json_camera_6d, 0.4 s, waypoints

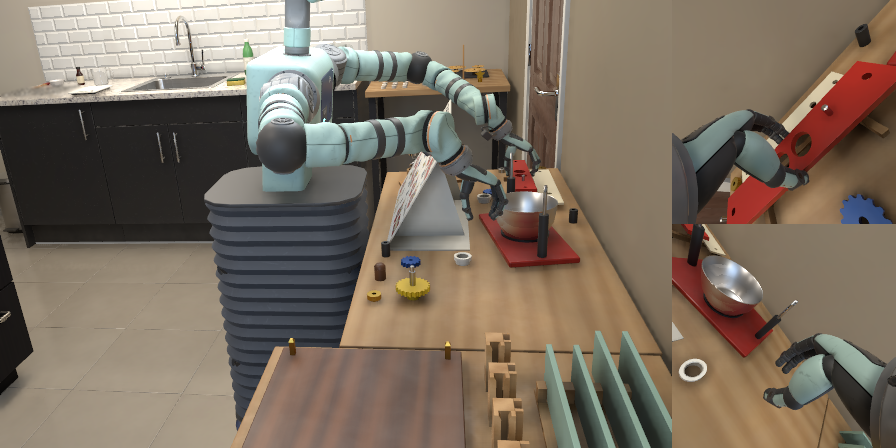R 287 -20 1252, 7 93 36, 100 -9 3, 32, tips 12 17 104, 20 62 106, 5 61 106. L 511 -144 1764, 7 93 36, -98 1 18, 50, tips 13 -8 105, 20 -71 105, 6 -71 105. Base. Camera 605, -7 -93 -36
{"right": {"position": [0.287, -0.020, 1.252], "rotation": [-0.062, -0.360, 0.931, 0.996, -0.089, 0.031], "gripper": 0.032, "thumb": [0.012, 0.017, 0.104], "index": [0.020, 0.062, 0.106], "middle": [0.005, 0.061, 0.106]}, "left": {"position": [0.511, -0.144, 1.764], "rotation": [-0.169, 0.369, -0.914, -0.983, 0.007, 0.185], "gripper": 0.050, "thumb": [0.013, -0.008, 0.105], "index": [0.020, -0.071, 0.105], "middle": [0.006, -0.071, 0.105]}, "base": [0.000, 0.000, 0.000]}

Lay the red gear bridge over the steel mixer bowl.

{"right": {"position": [0.287, -0.019, 1.252], "rotation": [-0.057, -0.370, 0.927, 0.996, -0.089, 0.025], "gripper": 0.031, "thumb": [0.013, 0.017, 0.105], "index": [0.020, 0.061, 0.106], "middle": [0.005, 0.061, 0.106]}, "left": {"position": [0.527, -0.197, 1.697], "rotation": [-0.184, 0.374, -0.909, -0.980, -0.003, 0.197], "gripper": 0.035, "thumb": [0.014, -0.018, 0.104], "index": [0.019, -0.066, 0.105], "middle": [0.005, -0.068, 0.105]}, "base": [0.000, 0.001, 0.000]}
